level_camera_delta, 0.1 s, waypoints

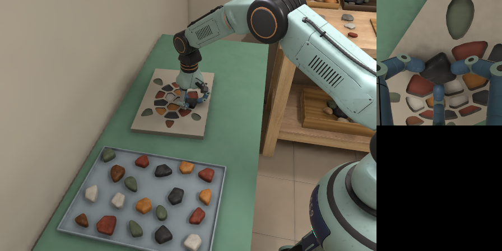R -3 742 899, 1 100 0, -100 1 -5, 39, tips 0 -31 134, 23 14 132, -22 12 132. Base. Camera 765, -1 69 72, 100 1 0

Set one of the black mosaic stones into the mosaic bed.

R500500500500500500485t500502499i496498499m504499498 B500500500
